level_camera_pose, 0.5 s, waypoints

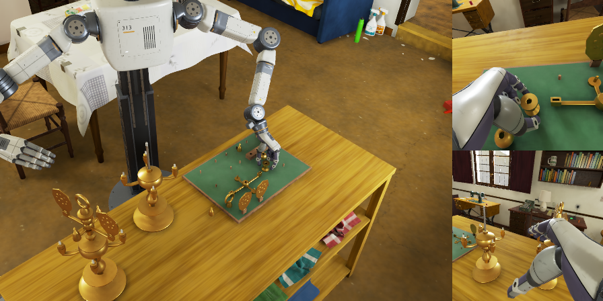R -533 978 1047, 65 72 24, 70 -44 -56, 96, tips 15 -12 123, 21 106 124, 4 106 125, -13 107 122, -28 104 102. L 222 1299 1376, -17 91 -37, -91 0 40, 24, tips 15 -19 124, 15 -74 125, 6 -43 74, -10 -40 66, -21 -39 60. Base. Camera 2156, 3 66 75, 100 -4 0
R367744512565572524570456444096t500500500i500500500m500500500r500500500l500500500 L555825594483591463409500540024t500500500i500500500m500500500r500500500l500500500 B500500500

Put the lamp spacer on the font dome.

L555825594483591463408500540017t500496500i500504500r500500499
